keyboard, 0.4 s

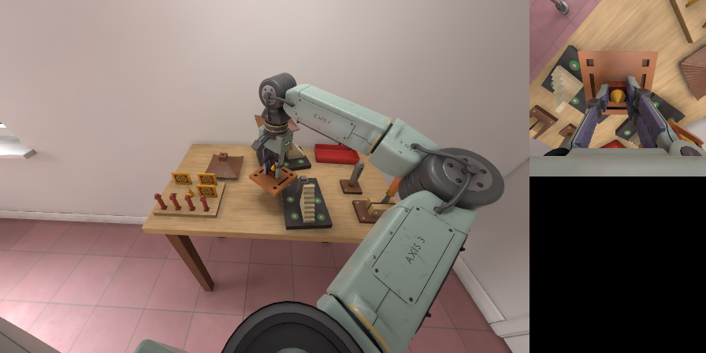R 29 400 457, -1 100 0, -73 -1 68, 26. Base. Camera 547, 0 68 73, 100 0 0

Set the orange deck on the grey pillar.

> d79 r32 w15 q33 x9
